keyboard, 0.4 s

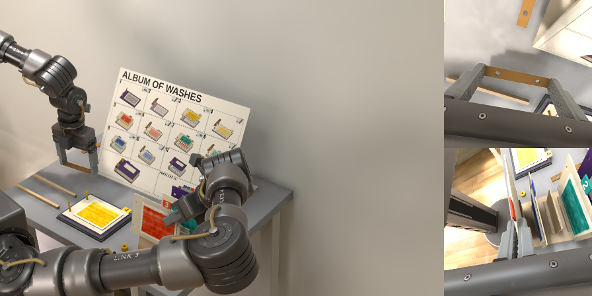R -131 990 1238, -67 69 29, 59 25 77, 4. L -408 1087 1599, 0 100 0, 88 0 -48, 96. Camera 1136, -1 54 84, 100 2 0

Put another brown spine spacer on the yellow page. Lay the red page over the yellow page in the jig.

R> a6 r59 w22 k7 e2 j7 x4 L> d6 r15 s45 q28 x3
